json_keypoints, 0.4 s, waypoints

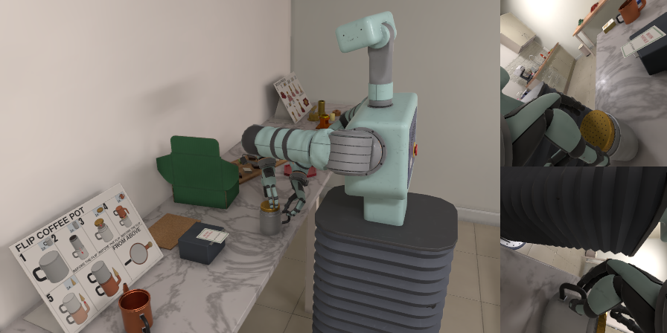R 317 -86 60, 46 52 -72, -75 66 0, 21, tips 13 23 104, 17 56 105, 3 56 105. L 369 -40 122, -4 -1 -100, 60 -80 -2, 76, tips 13 5 104, 18 -83 105, 3 -83 105. Base. Camera -120 1182 832, 38 -83 -40, -91 -40 -3
{"right": {"points": [262.1, -148.0, 146.9, 332.2, -99.6, 60.0, 301.9, -72.6, 60.1], "thumb": [12.7, 22.8, 104.2], "index": [17.3, 55.6, 105.2], "middle": [3.4, 56.3, 105.5]}, "left": {"points": [374.3, -38.7, 242.0, 398.4, -78.1, 121.3, 340.6, -2.0, 122.8], "thumb": [12.8, 4.8, 104.2], "index": [17.8, -83.4, 105.2], "middle": [3.0, -83.5, 105.2]}, "base": [0.0, 0.0, 0.000]}

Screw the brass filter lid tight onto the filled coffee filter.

{"right": {"points": [261.4, -147.8, 147.4, 332.0, -100.0, 60.5, 301.9, -72.7, 60.6], "thumb": [13.1, 22.7, 104.4], "index": [17.7, 55.2, 104.3], "middle": [3.4, 56.4, 104.9]}, "left": {"points": [370.8, -33.3, 241.5, 416.8, -41.2, 121.0, 321.2, -35.8, 122.2], "thumb": [12.9, 6.5, 103.9], "index": [17.9, -83.8, 104.7], "middle": [3.0, -83.3, 105.2]}, "base": [0.4, -0.3, 0.000]}
